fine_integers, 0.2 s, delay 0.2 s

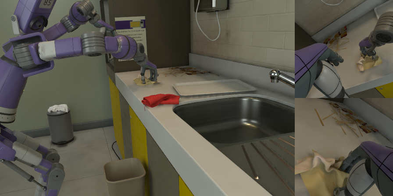R 677 -172 896, -1 15 -99, 96 29 4, 42, tips 15 18 124, 21 74 125, 4 75 125, -12 68 122. L 497 -81 1112, 0 0 -100, -100 0 0, 96, tips 15 12 123, 21 -106 124, 4 -106 125, -13 -107 122. Camera 47 -1447 1192, 42 87 -27, 89 -45 -6
67689,-17154,89569,-18067,-24415,-1793,4158,1514,1785,12405,2058,7379,12532,375,7507,12536,-1216,6843,12164,49671,-8063,111245,22220,-22197,11,9600,1509,1199,12309,2108,-10569,12422,399,-10623,12529,-1252,-10686,12156

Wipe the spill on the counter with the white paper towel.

65176,-22768,89373,-18022,-24346,-1707,4116,1511,1730,12410,2061,7372,12534,364,7406,12555,-1219,6828,12165,49684,-8104,111231,22223,-22202,6,9600,1509,1199,12309,2108,-10569,12422,399,-10623,12529,-1252,-10686,12156
